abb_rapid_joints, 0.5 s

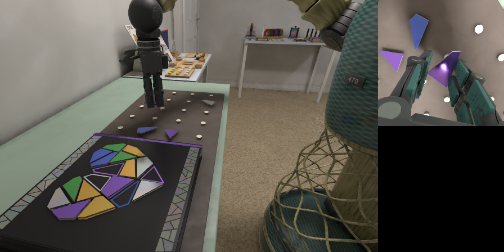R joints 130 23 37 100 -52 -57 39, 762 -125 870, -1 -1 -100, 13 -99 0, 37. Torso joints 510. Camera 743 477 1110, -13 -86 -50, -99 15 0
MoveAbsJ [130.2,22.9,36.6,99.6,-52.1,-56.8,39.1], vmax, fine, tool0;
g_MoveTo 37.0;
Set_torso [510.2];

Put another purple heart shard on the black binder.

MoveAbsJ [123.9,10.5,42.9,86.4,-47.6,-59.6,40.6], vmax, fine, tool0;
g_MoveTo 32.9;
